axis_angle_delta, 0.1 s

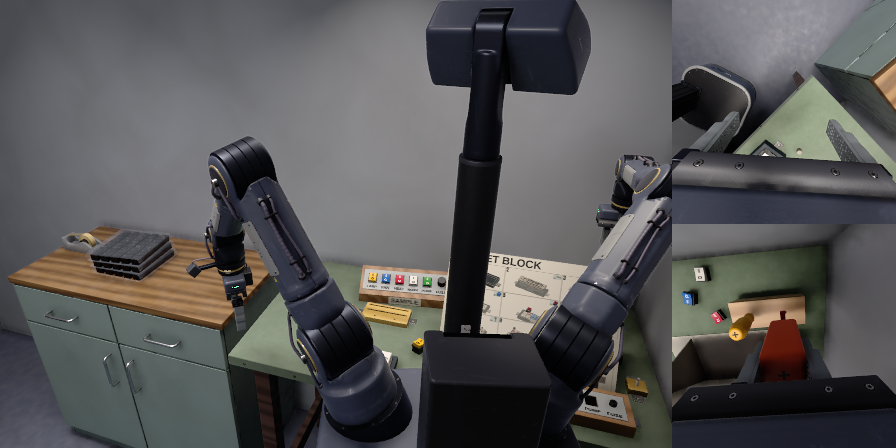R 530 -491 261, -1 0 -100, -26 -97 0, 42. L 331 471 180, 0 0 -100, 92 40 0, 110. Base. Camera -610 127 877, 90 9 -43, 8 -100 -3

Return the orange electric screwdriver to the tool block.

right position: 0.0 0.0 -1.9; gripper: 3.1
left position: 0.0 0.0 0.0
base: 0.0 0.0 0.0
